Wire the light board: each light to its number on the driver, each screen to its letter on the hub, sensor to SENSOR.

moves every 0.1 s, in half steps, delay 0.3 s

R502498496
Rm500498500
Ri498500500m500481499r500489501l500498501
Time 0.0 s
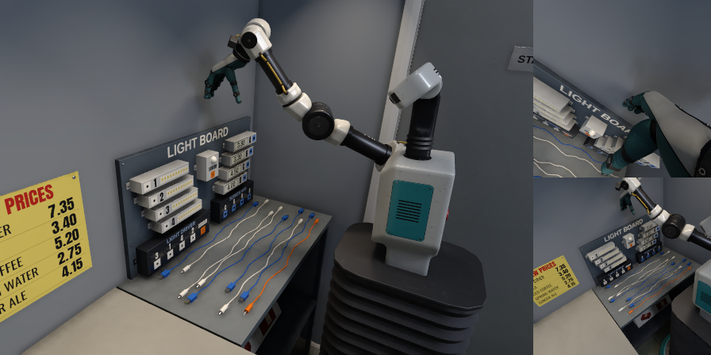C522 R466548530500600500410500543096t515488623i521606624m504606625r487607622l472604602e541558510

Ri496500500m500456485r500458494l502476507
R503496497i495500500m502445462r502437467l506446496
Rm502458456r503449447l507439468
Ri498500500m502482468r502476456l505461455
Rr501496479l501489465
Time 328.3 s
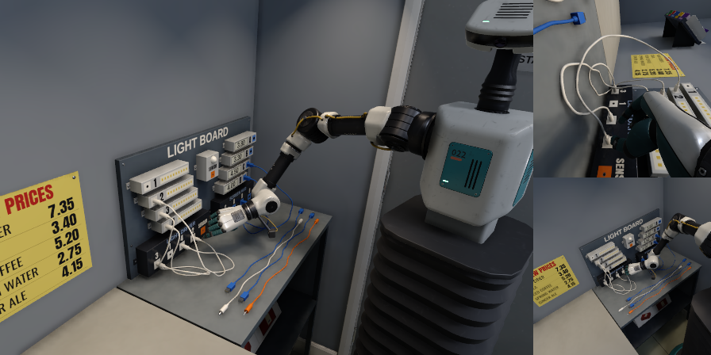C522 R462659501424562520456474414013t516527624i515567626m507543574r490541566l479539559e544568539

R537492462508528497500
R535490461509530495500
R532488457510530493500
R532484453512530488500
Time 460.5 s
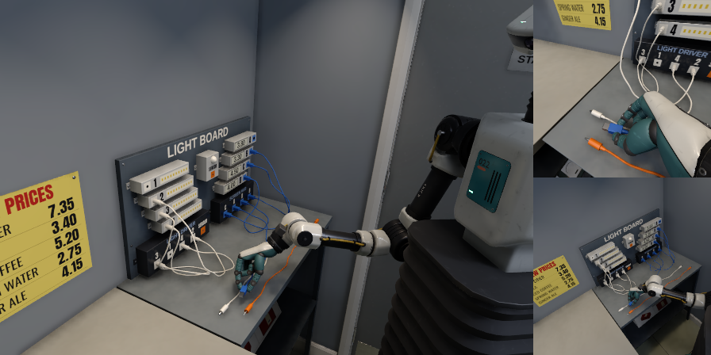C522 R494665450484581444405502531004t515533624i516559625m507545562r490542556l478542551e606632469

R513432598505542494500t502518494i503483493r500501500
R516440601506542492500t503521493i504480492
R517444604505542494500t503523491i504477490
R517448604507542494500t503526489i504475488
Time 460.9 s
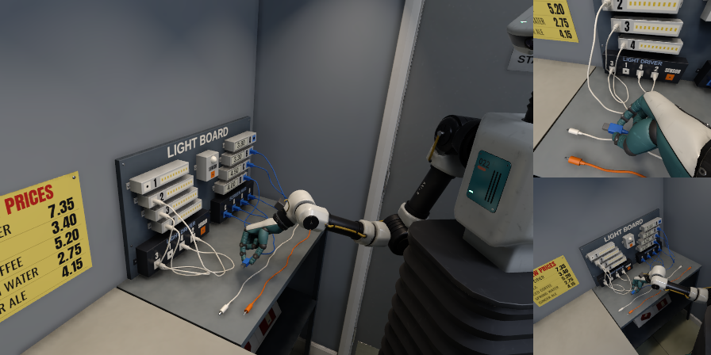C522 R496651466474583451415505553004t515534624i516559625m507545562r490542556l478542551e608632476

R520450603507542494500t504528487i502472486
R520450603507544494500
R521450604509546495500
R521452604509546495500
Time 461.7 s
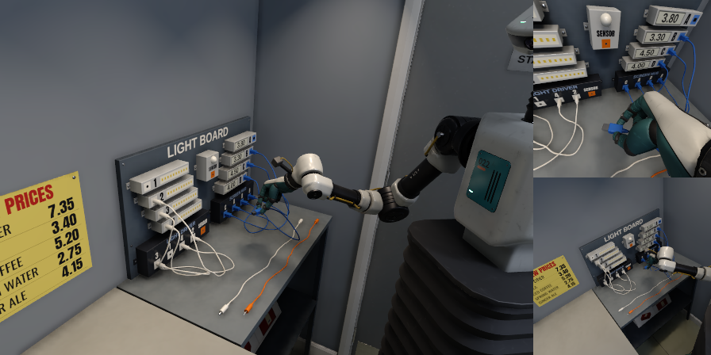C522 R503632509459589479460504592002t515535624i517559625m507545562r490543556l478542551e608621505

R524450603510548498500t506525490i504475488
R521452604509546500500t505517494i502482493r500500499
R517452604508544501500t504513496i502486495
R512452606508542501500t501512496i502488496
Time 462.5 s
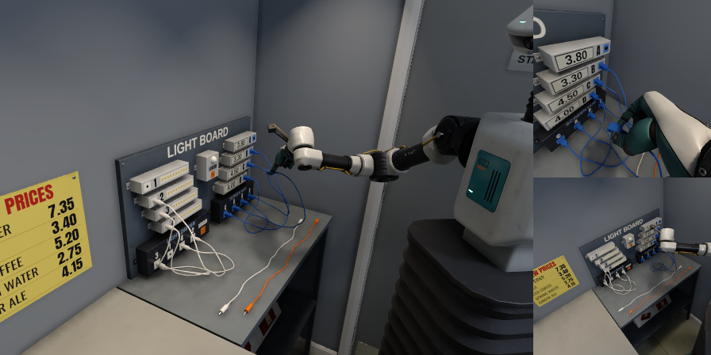C522 R511614552458589515520493598004t518534624i516559625m507545562r490543555l478542551e604598529

R480458607502518514500t500517494i503483493
R478458607501514518500t500520493i503480492
R477462604500512520500t501523491i504477490
R473470589502510516500t501526489i505475488
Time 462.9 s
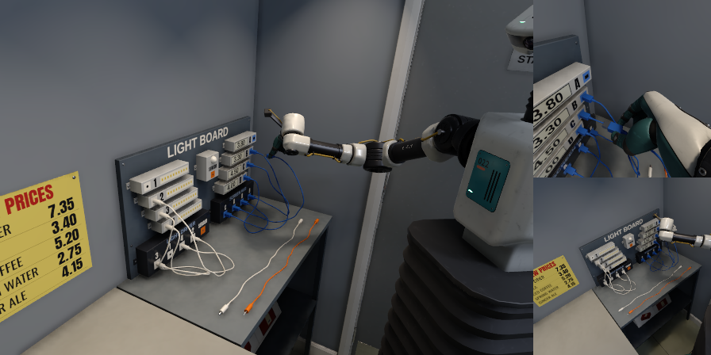C522 R509606574456586525539493592004t518534624i516559625m507545562r490543555l478542551e600590532

R471478566501506512500t502528487i506472486
R468488536
R474494515i505472486
R484498502
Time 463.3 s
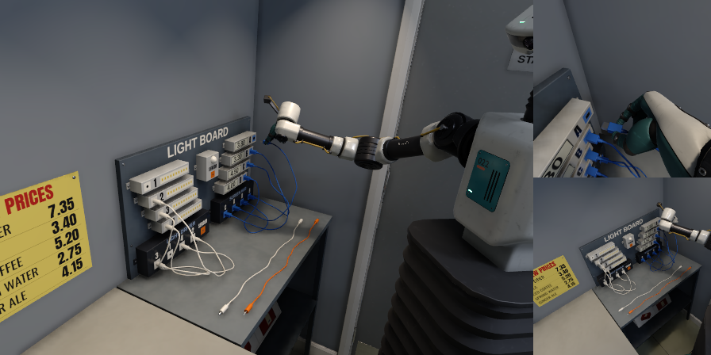C522 R505600594449581529547498588003t517534624i517559625m507545562r490543555l478542551e592587531

Rt502524490i505475488
Rt501516494i503482493
Rt501511497i502487496
R502496496
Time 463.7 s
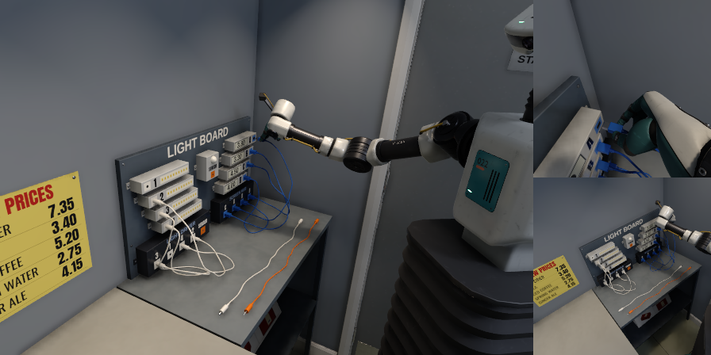C522 R500599598448580529547499588003t517535624i516559625m507545562r490543555l478542551e583587525

hold
hold
hold
hold
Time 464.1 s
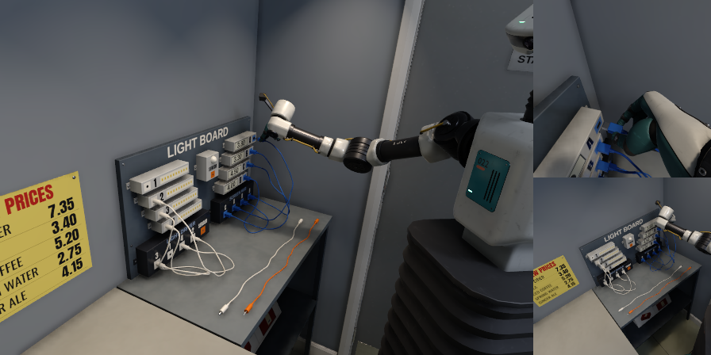C522 R500599598447580529547499588004t516533624i516559625m507545562r490543555l478542551e582587525

hold
hold
R503494499499498497500
R500494500499496493500
R499492502500494491500
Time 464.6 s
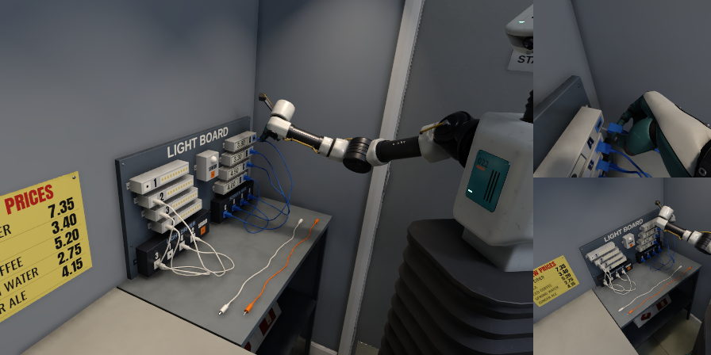C522 R500599598447580529547499588004t516533624i516559625m507545562r490543555l478542551e582587525

R497494501500494491500
R497494501t500513496
R496496500499498497500
R493496501
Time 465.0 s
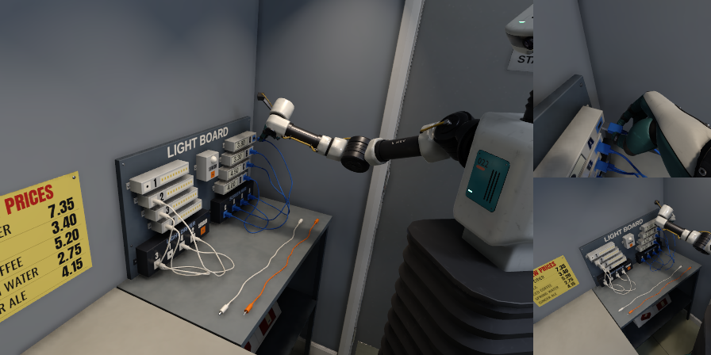C522 R500599598450582527544497590004t516533624i516559625m507545562r490543555l478542551e580586524

R493496501
R494496499
R496496498
Rt502514495i503485494
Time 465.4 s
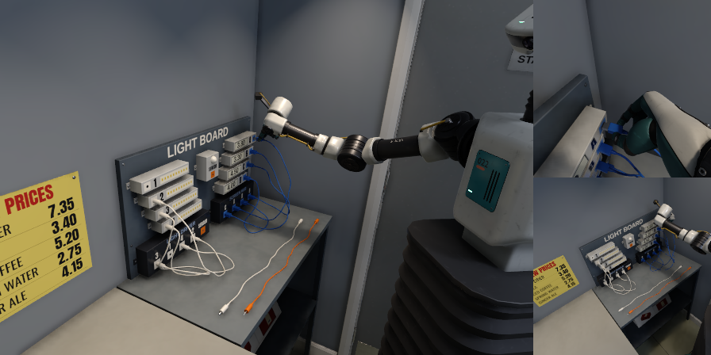C522 R498599599451583526543497590004t516533624i516559625m507545562r490543555l478542551e577585522

Rt502517494i503482493
R499496497t503520492i504480491
Rt503523491i504477490
Rt504525490i504474488
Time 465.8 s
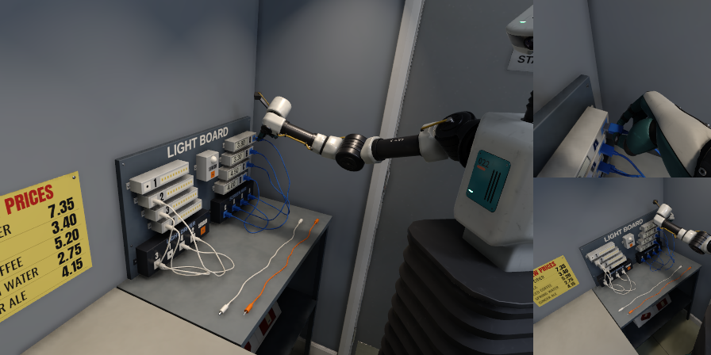C522 R497599600451583526543497590004t515534624i516559625m507545562r490543555l478542551e575584521

Rt504527488i503471485
hold
hold
R493498497t506533484i507466481
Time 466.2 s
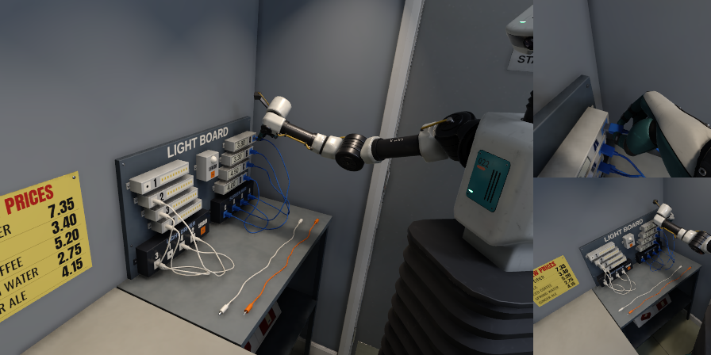C522 R497599600451583526543497590003t515534624i516559625m507545562r490543555l478542551e575584521

R486500498t506534483i507465480
R482500496
R479500497
R479500497
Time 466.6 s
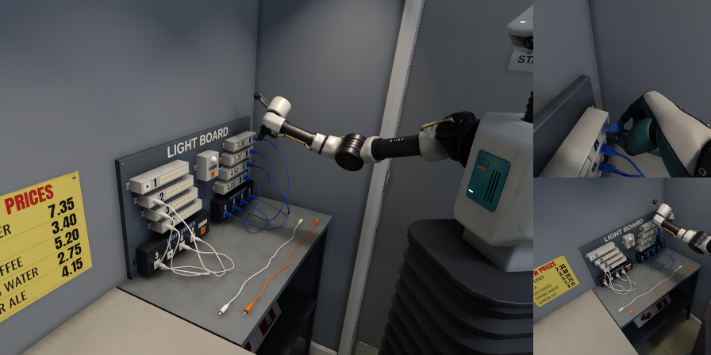C522 R497599600452584526543497590002t515535623i516559625m507545562r490543555l478542551e574584520

R477500498
R475500497
R473502497t507534483
hold
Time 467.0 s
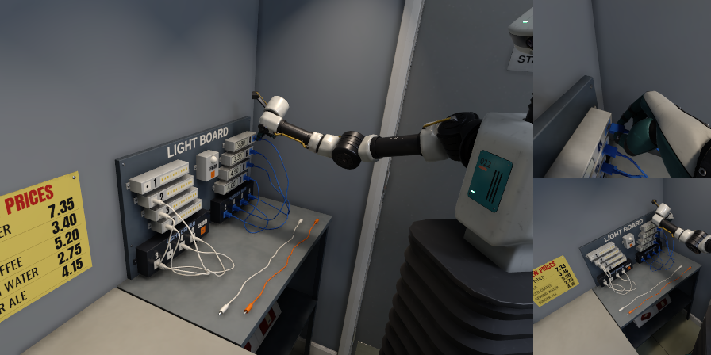C522 R496599600452584526544497590002t513536623i516560625m507545562r490543555l478542551e570581518

hold
hold
hold
R484502493t505517494i503480493
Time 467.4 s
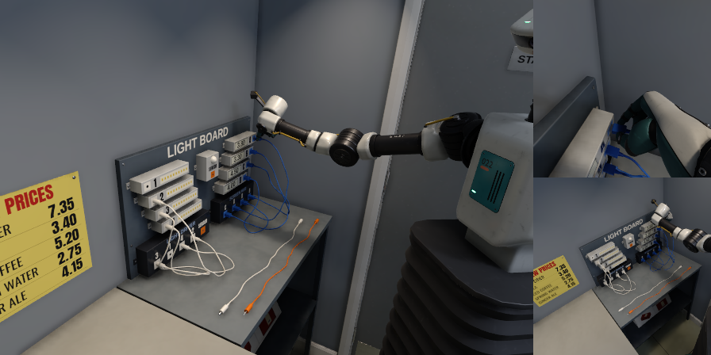C522 R495599600452584526544497590001t510537622i515560625m507545562r490543555l478542551e567579516

R485502493t501500500i500499500
R488502492t500497500i500501500
R494504493t501495500i500502499
R512500492500500504500i500501499
R531498490499500506500
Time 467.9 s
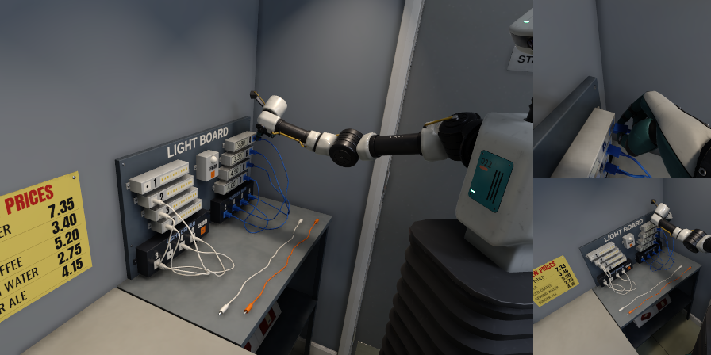C522 R493599600452583526544497590003t508537622i515564626m507545562r490543555l478542551e567579516

R542498488499500508500
R544496489499500508500
R529496493t502498501i500499500m500500502r500499502l500499501
Rt504497502m500499507r500498506l500498505
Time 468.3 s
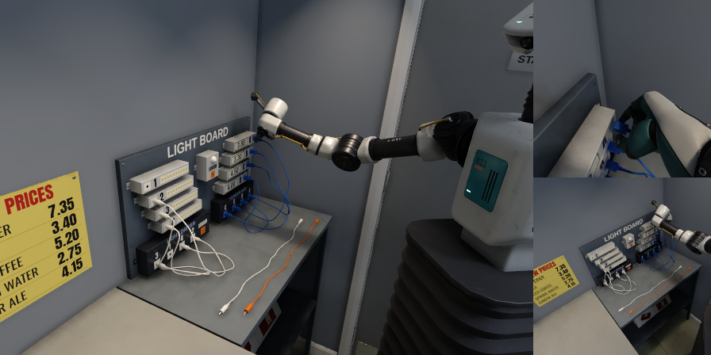C522 R495600599450582526543498590008t509533622i515566625m507545562r490543555l478542551e572583519

R502498496t504497502m500499505r500499504l500498504
Rt503498501m499499507r500499507l501499506
Rt502499501m499501504
R502496496500498500500t502504500i501495500m500500506r500499505l501499504
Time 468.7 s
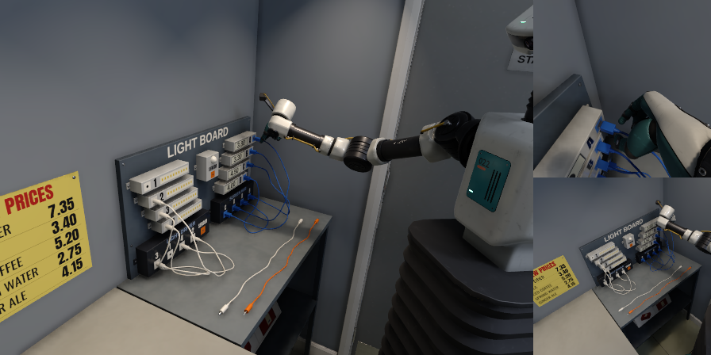C522 R500600598447581526544500590009t512530623i515565625m507544566r490541559l478540554e582586525

R500496496m500500504
R498496495t501505500i501495500
Rt500504500i500495500
Rt500503500i500497500
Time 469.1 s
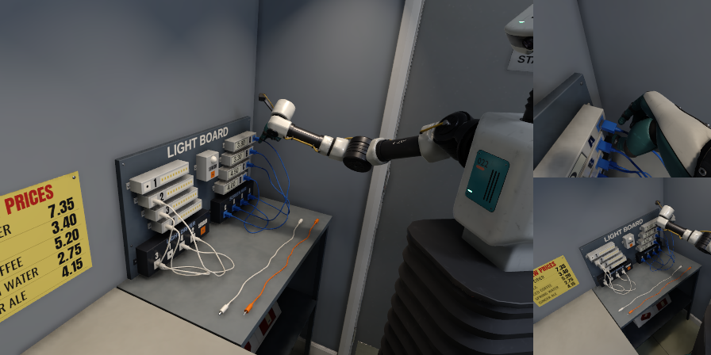C522 R499600598447581525543500590008t515531624i516563626m506544573r490540565l479539559e582586525

Rt500504500i500500499
Rt500504500i500500499
Rt500500499i500497499
R501496498t501509497i502486497m500500498r500500499l500501499
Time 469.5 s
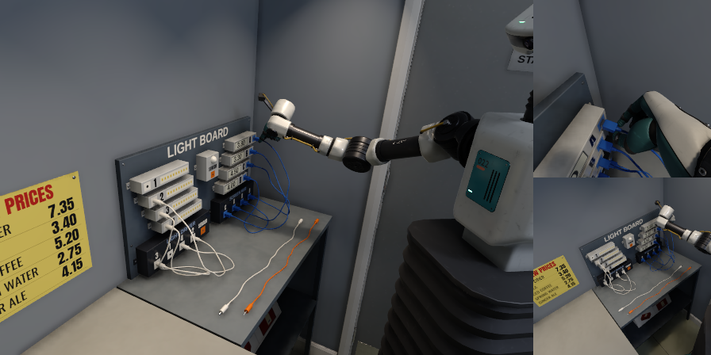C522 R499600598447581525543500590002t515535624i516560626m506544574r490540566l479539559e582586525

R498496499t502513495i503481494m500500497r500500497l501500497
R496496498t502514495m500500497
R495494498t502517493i503481492m500500497r500500497l501500497
R492494499t503520492i504479491m500500497r500500497l501500497
